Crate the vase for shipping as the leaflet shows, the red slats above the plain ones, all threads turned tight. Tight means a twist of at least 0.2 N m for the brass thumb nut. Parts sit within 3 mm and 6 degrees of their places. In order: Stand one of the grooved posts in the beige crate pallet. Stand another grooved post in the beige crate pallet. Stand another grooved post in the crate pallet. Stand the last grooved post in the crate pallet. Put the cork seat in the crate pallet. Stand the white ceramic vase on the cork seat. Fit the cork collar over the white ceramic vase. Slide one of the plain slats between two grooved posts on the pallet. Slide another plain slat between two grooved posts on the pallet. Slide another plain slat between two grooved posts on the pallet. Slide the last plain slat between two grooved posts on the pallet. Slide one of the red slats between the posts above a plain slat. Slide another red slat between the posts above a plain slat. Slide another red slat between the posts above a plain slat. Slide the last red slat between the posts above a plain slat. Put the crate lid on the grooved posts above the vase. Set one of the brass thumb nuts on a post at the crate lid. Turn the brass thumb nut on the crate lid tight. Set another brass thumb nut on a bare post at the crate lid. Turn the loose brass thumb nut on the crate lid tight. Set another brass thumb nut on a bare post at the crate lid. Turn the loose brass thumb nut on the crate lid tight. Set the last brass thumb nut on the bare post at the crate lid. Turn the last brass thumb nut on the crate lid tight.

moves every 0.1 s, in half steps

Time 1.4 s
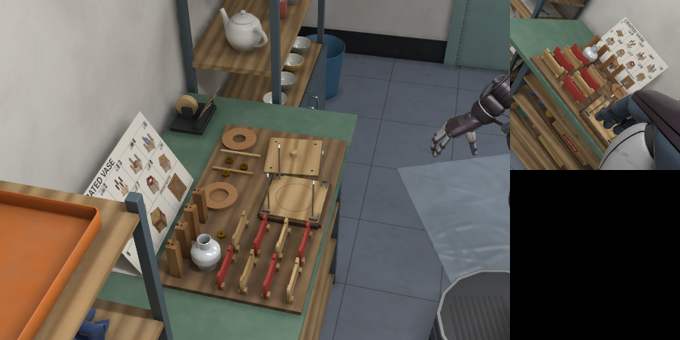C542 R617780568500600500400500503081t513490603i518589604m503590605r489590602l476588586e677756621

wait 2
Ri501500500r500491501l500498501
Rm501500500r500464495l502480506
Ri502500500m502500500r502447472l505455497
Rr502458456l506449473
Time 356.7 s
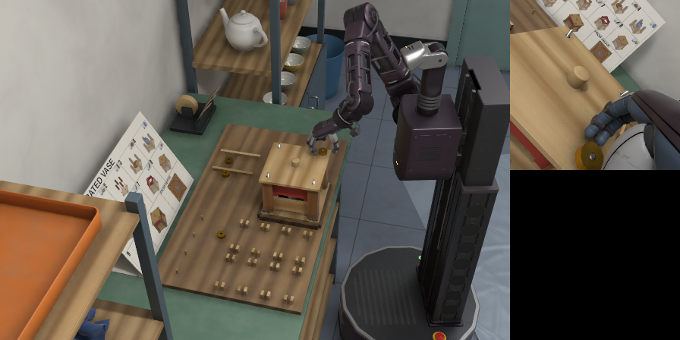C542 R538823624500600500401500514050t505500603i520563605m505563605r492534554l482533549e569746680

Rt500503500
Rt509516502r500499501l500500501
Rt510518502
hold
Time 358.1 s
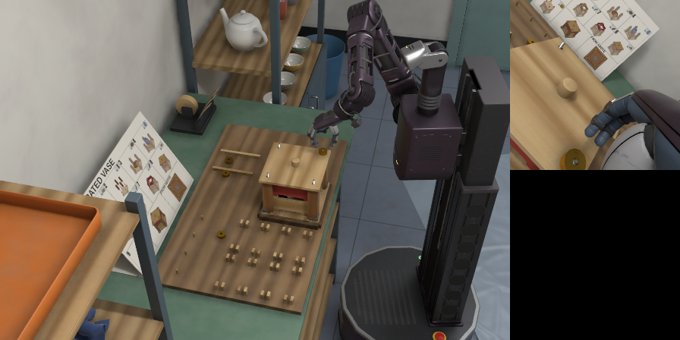C542 R538815624500600500401500513034t512516604i520563605m505562605r492534556l482533550e572745683

R499480498
hold
R502498499
hold
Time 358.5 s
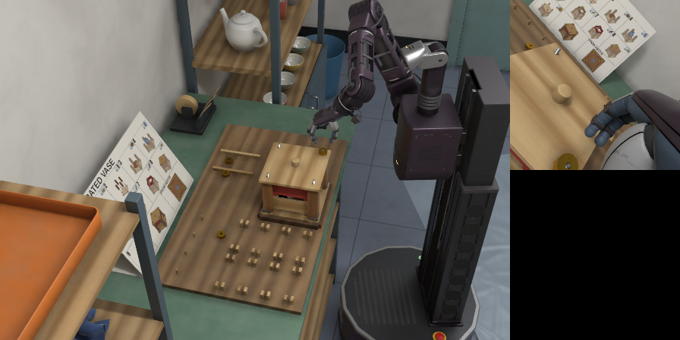C542 R538812624500600500401500513034t512516604i520563605m505562605r492534556l482533550e572744684

hold
R493486500500498500500t500499500i500501500m500501500
R480472507500496500500
R456478521500490500500
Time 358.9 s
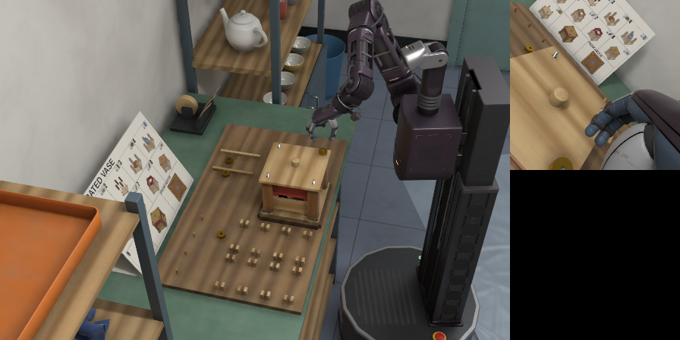C542 R537809625500600500401500512035t512515604i520564605m505563605r492534556l482533550e572745686

R432496536500484500500e474528550
R408520547500478500500e463542558
R396536551500474500500e455554561
R391546554500472500500e452564561
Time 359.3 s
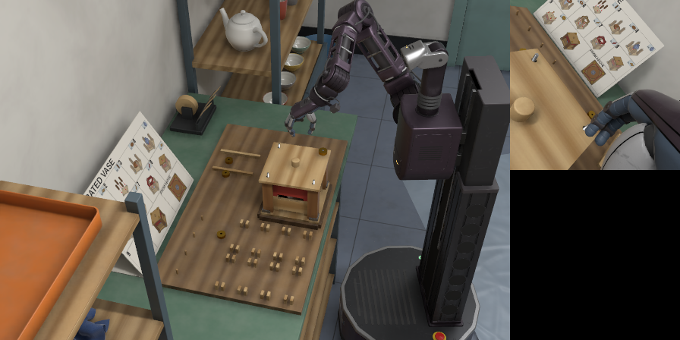C542 R519812634501600500400501497036t512515604i520564605m505563605r492534556l482533550e565753698

R391550554500472500500e455568554
R393552553500474503500e458570544
R391554554500474503500e460572538
R391554554501474502500e461572528
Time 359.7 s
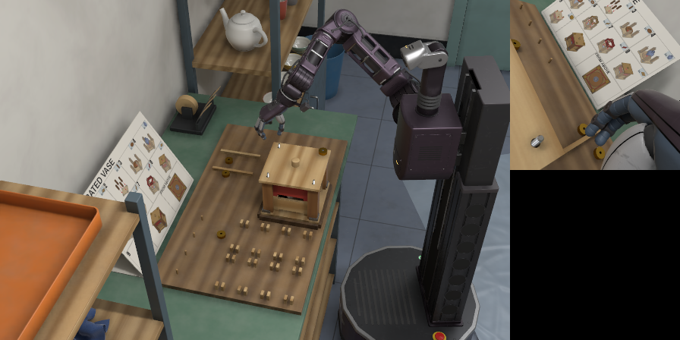C542 R497823646501600500403501477036t512515604i520564605m505563605r492534556l482533550e556768707

R393554553501474502500e461572518
R395556552500474503500e460574509
R399560551500474503500e458578500
R410560546500478503500e460576492
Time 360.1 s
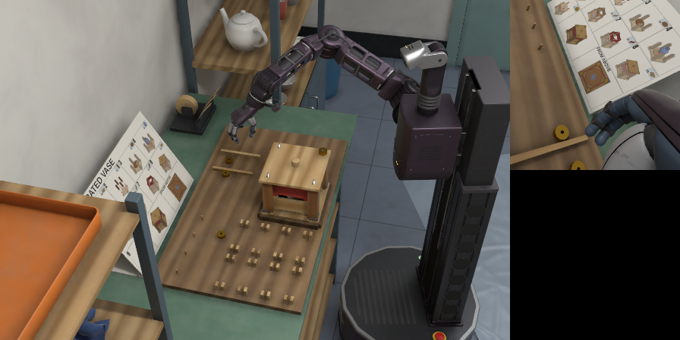C542 R475835657501600500409501460036t512515604i520564605m505563605r492534556l482533550e547783709

R425560536500482503500
R452560522500488503500
R477558509
R493550500500498500500
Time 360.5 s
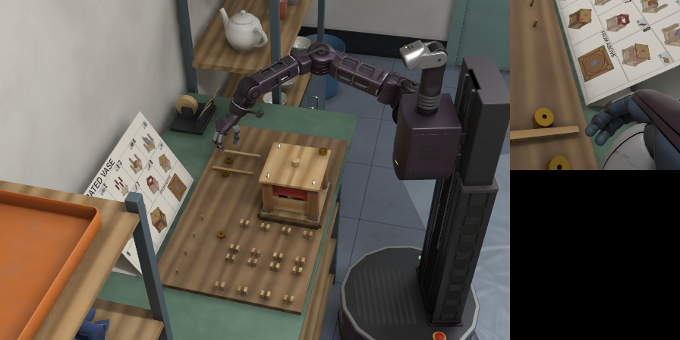C542 R464847663501600500413501451036t512515604i520564605m505563605r492534556l482533550e542795707

R499540496
R502524496
R500506497500500503500
R502498499
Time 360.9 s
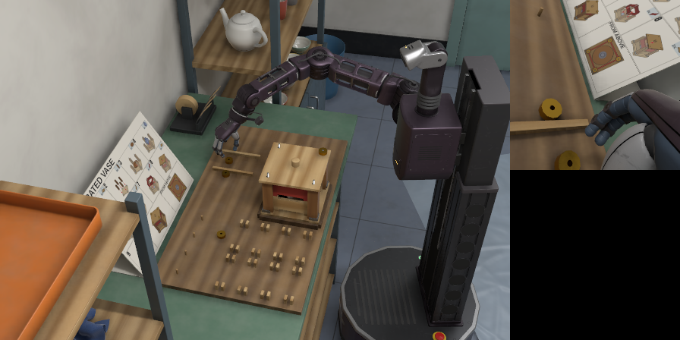C542 R463853663500600500413500451036t512515604i520564605m505563605r492534556l482533550e541799706

hold
hold
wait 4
R503512498
R503526498
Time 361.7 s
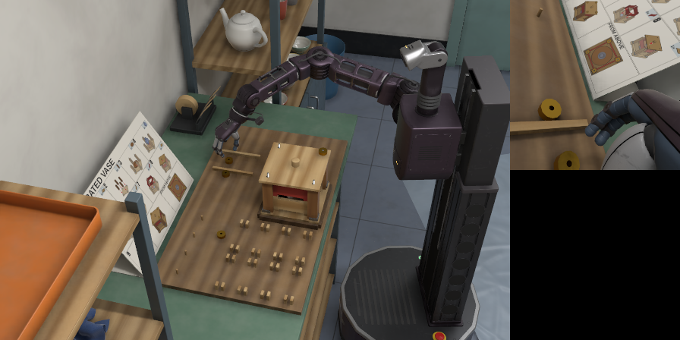C542 R463854663500600500413500451036t512515604i520564605m505563605r492534556l482533550e541799707

R503534498
R502532499e499510498
R502530499
R502524499
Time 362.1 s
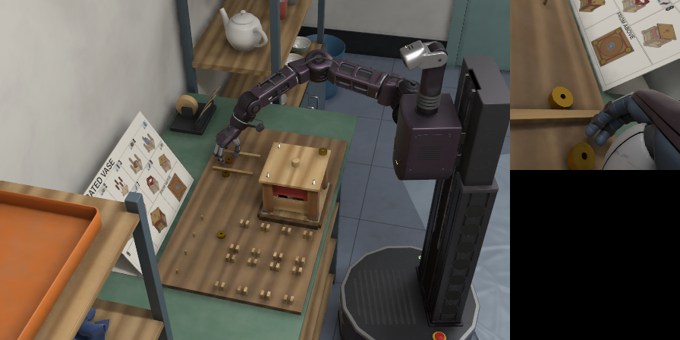C542 R463861663500600500413500451036t512515604i520564605m505563605r492534556l482533550e540802706

R503514498
hold
hold
Rt500506500i500494500m500495500
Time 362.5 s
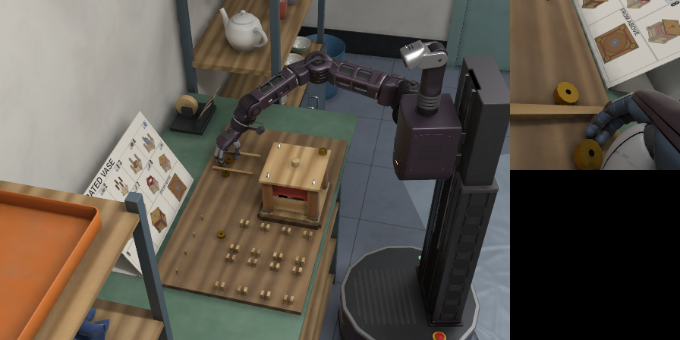C542 R464863663500600500413500451036t512515604i520564605m505563605r492534556l482533550e540803706

Rt500512500i500488500m500489500
Rt500507500i500493500m500494500
Rt501505499i499498499r500500499l500500499
Rt501508498i499498499m500498499r500500498l500500498
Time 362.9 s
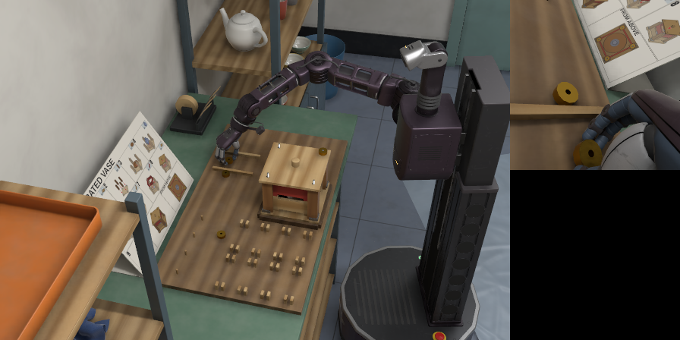C542 R464863663500600500413500451022t513522604i520557605m505557605r492534555l482533550e540803706

Rt501512497i499496499m500495498r500500497l501500498
Ri499495499l501500498
Rt501511497i499492498m500493497r500500498l501500498
Rt501512497r500500498
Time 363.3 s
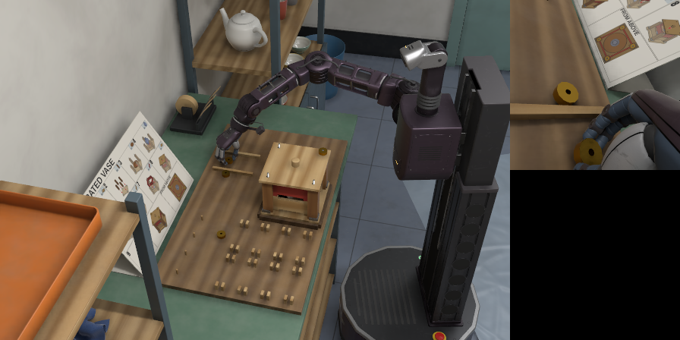C542 R464863663500600500413500451020t513524604i520556605m506556605r492533552l483533547e540803706

Rr500500498l500500498
Rr500500498
Rt501513496r500500498l500500498
R502490499r500500498
R502474499
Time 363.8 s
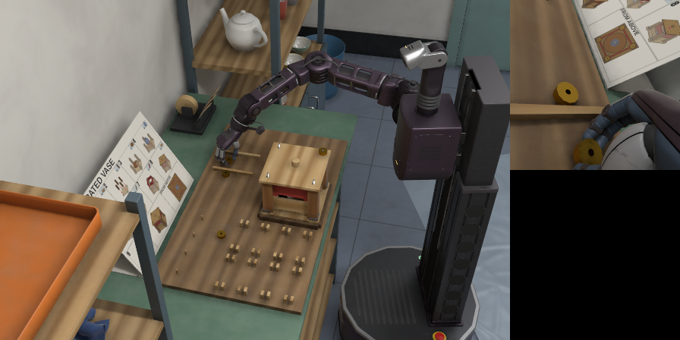C542 R464862663500600500413500451019t513524604i520556605m506556604r492533549l482533545e540803706

R502464499t500513496r500501498l500501499
R502462499
R503472498
R500484497
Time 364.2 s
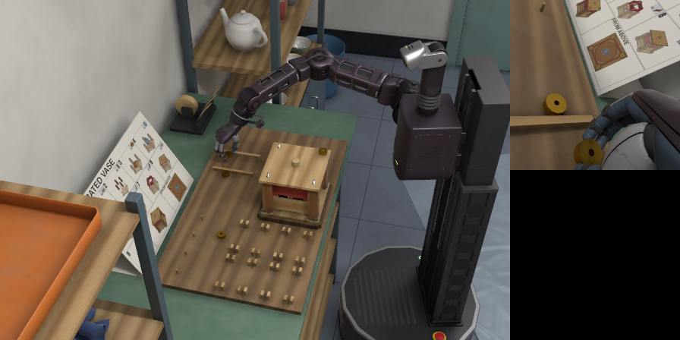C542 R464855663500600500413500451019t512524604i520556605m506556604r492534548l482534544e541800707

hold
hold
hold
R503498498
R503488498e499486498
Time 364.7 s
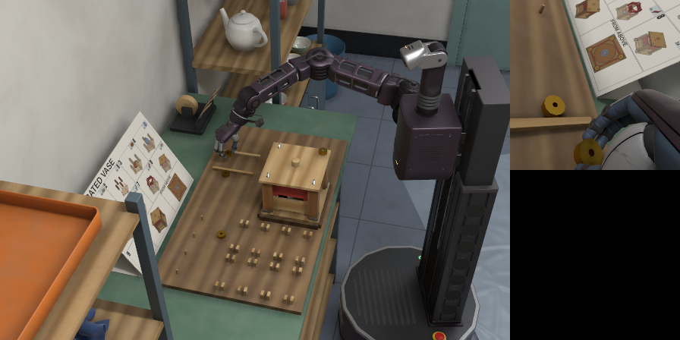C542 R463855663500600500413500451019t512524604i520556605m506556604r492534548l482534544e541799707

R502472499e499470498
R502456499e499458498
R503448498e500456500
R503450498e500458500
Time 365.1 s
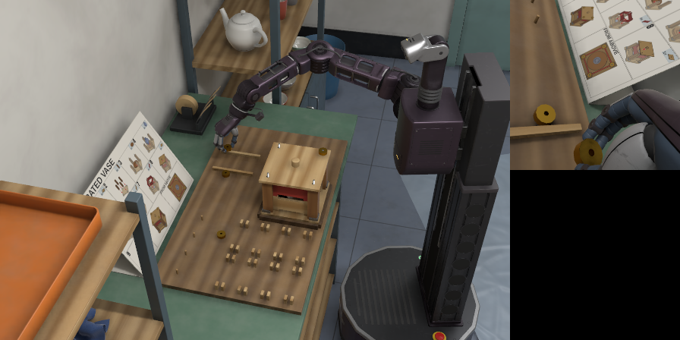C542 R464847663500600500413500451019t512524604i520556605m506556604r492534548l482534544e541792707

R502456499e500462500
R502462499e497466500
R500464497e499464498
R503470498e498468501
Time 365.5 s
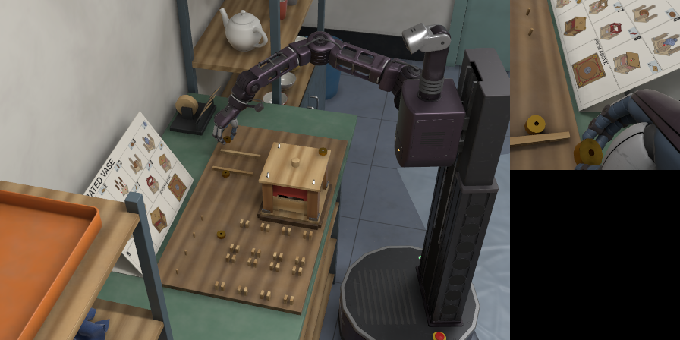C542 R463839663500600500413500451019t512524604i520556605m506556604r492534548l482534544e541784707

R503484498e497478500
Re497494500
hold
hold
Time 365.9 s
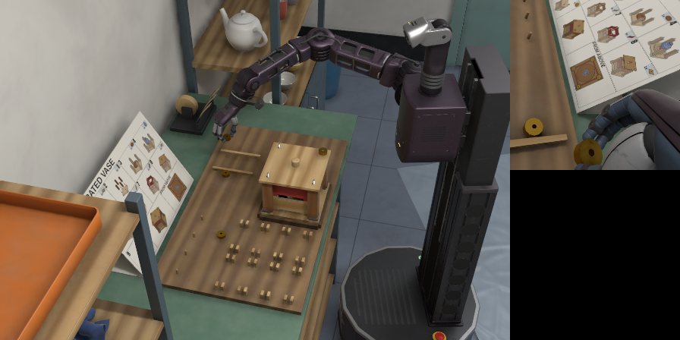C542 R464838663500600500413500451019t512524604i520556605m506556604r492534548l482534544e541781707

hold
R505496497500498500500
R513490491500490500500t502513496m499493498r500501499l500501499
R523484484500478500500
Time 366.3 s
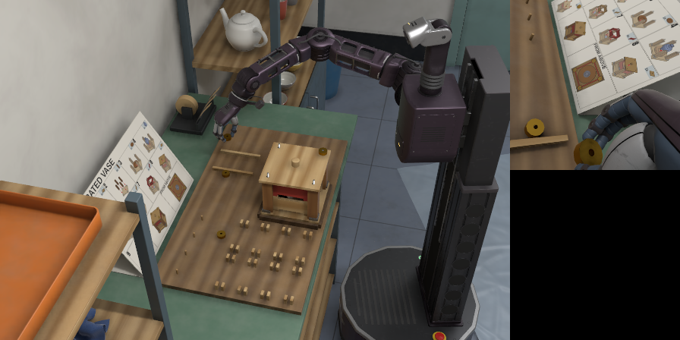C542 R464837662500600500414500449019t512524604i520556605m505556605r492534548l482534543e541781707

R536474475500464500500
R551466464497450500500
R564456455497436500500m500494498r499501500
R574450448497424500500e506500508
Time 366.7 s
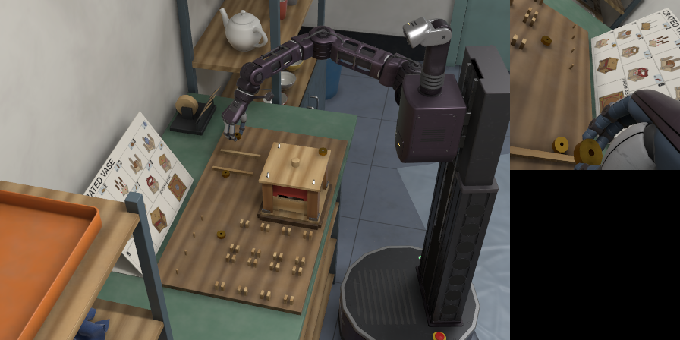C542 R474831656500600499436499423019t513524604i520556605m505556605r492535547l482535543e543782711

R580446444497418500500e497496495
R581444441496416498500e490496482
R582444440498414497500e484498470
R581444441498416497500e484490463
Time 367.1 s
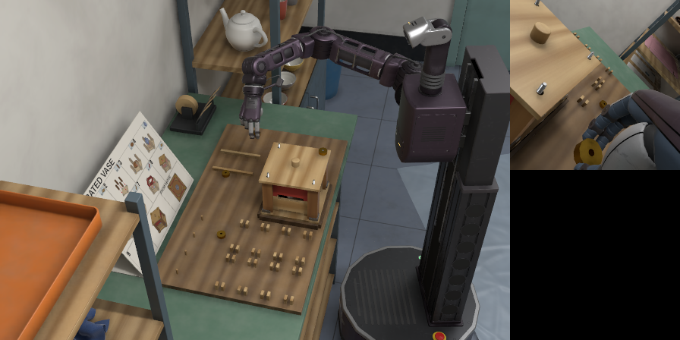C542 R490820644501600498490498401019t513524604i520556605m505556605r491536547l482535543e542781708

R574452448498424497500e486474459
R562460456498436497500e487468458
R549470466499452496500e491472462
R536482475500464497500e495470469
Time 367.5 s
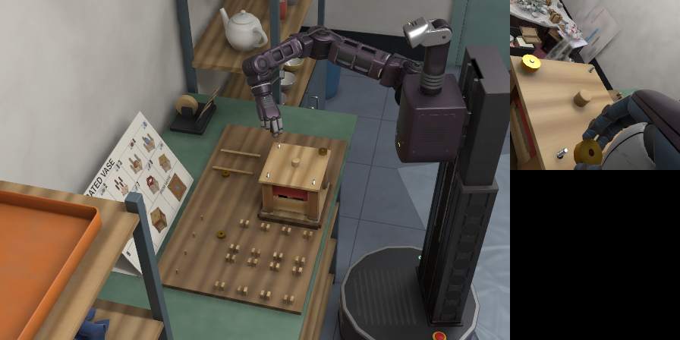C542 R503811636504600498536496407019t513524604i520556605m505556605r491536547l482535543e539776700

R520502483500480497500e499480481
R510514493500492500500
R503514498
R502506499500500500500
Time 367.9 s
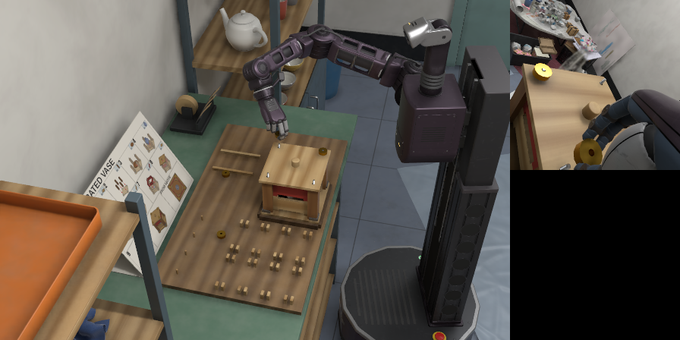C542 R505813634505600498544496410019t513524604i520556605m505556605r491536547l482535543e539774698

hold
Rt500513496
hold
R502504499
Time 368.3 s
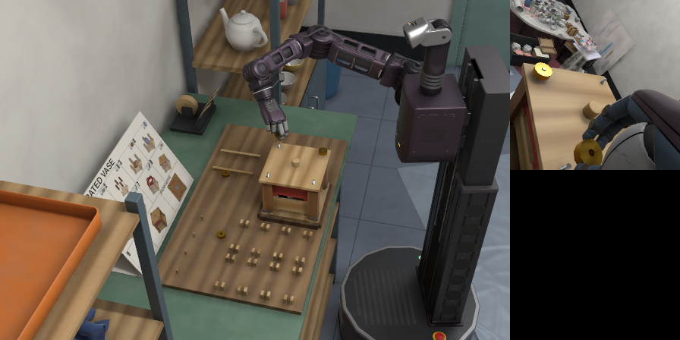C542 R505813634505600498544496410019t512524604i520556605m505556605r491536547l482535543e539774698

R502516499
R503526498
R503526498500500503500
R503522498
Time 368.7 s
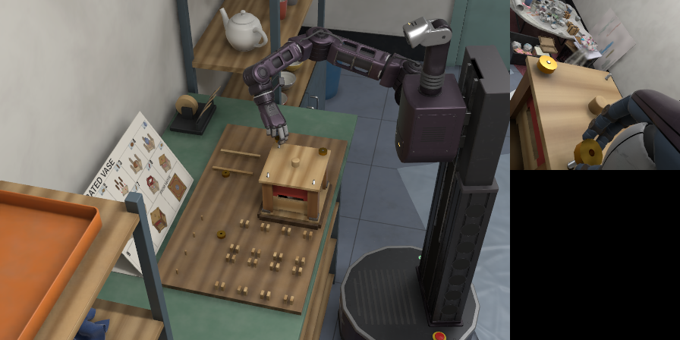C542 R505818634504600498544496410019t512524604i520556605m505556605r491536547l482535543e539776699

R503520498
R502518496
R500518497
R499518498
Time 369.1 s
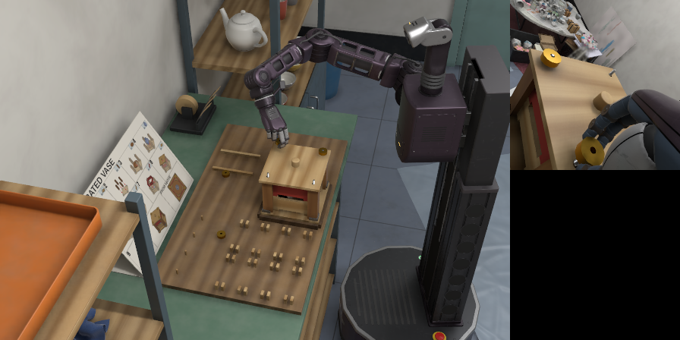C542 R505821634504600498544496410018t511525604i520556605m505555605r491536547l482535543e538778699

hold
R502500499t501503500
Rt501498502i500501501m500501501
Rt500497501
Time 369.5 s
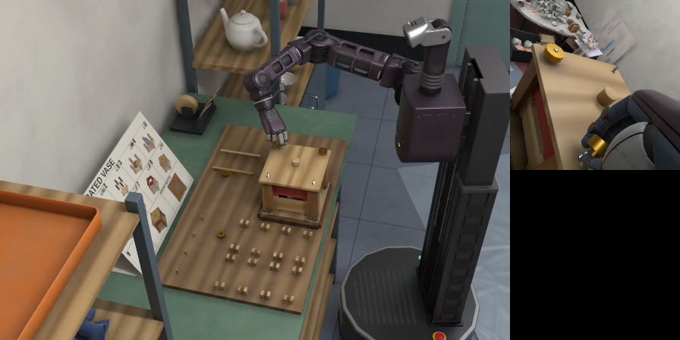C542 R505823634504600498544496410005t512532602i519550604m505550603r491536547l482535543e538779700

Rt501499501i500500501m500500501r500500501l500500501
R503488498t501501500m500499500
R503478498
R502474499t500502500i500498500m500498500r500500501
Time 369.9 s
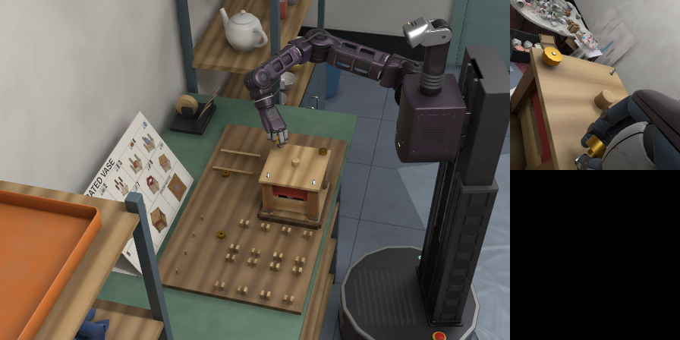C542 R505820634504600498544496410007t513531603i519550605m505550604r491536548l481535544e538778700

R500476497
Rl501499501
R503494498r500500501
Rl501499501
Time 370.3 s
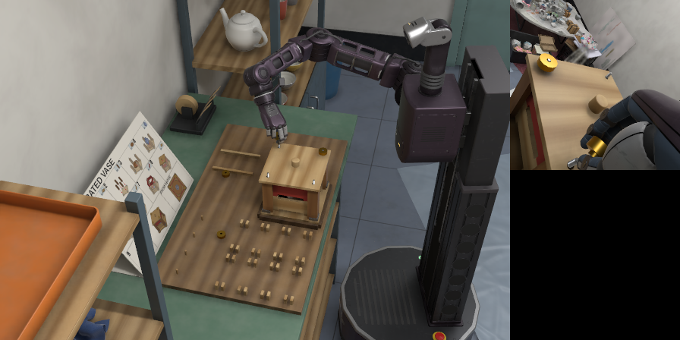C542 R505818634504600498544496410005t513532603i519549605m505549604r491535549l482534544e539777699

Rr500499501l500500501
Rr500499501
R504498509t500499500r500499502l500500502e506492508
R508496529501500502500i501500500
